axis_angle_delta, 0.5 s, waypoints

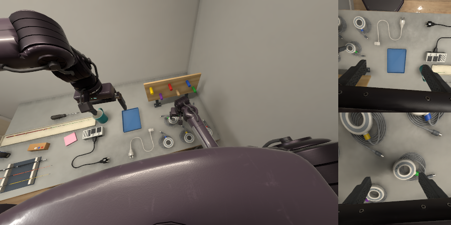R 467 -154 928, 11 -1 -99, 18 98 1, 93. L 408 176 1243, 0 0 -100, 0 100 0, 110. Camera 121 -13 1639, 49 -10 -87, -21 -98 0

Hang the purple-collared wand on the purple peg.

right position: 8.2 -11.1 -5.0; rotation: 0.00 0.05 -1.00 30.4
left position: 0.0 0.0 0.0; rotation: -0.19 -0.02 0.98 0.2
